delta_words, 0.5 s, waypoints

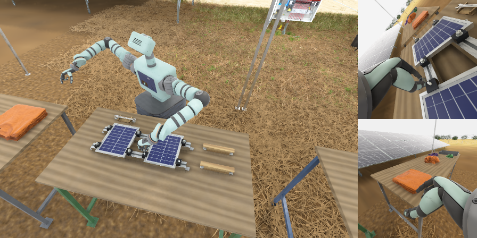R -837 775 1177, 4 71 -70, -100 1 -6, 35, tips 13 7 105, 13 71 105, 5 36 62. L -179 858 620, -6 100 0, 100 6 2, 2, tips 14 -29 104, 14 -50 105, 6 -38 52. Base. Camera 966, 2 70 72, 100 -3 0

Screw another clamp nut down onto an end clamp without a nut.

R left 1 down 1 tipaway 0 open 1i500500500m500500500 L left 2 down 16 away 1 tipaway 0 close 2t501490497i501510497m500500500 B501499500
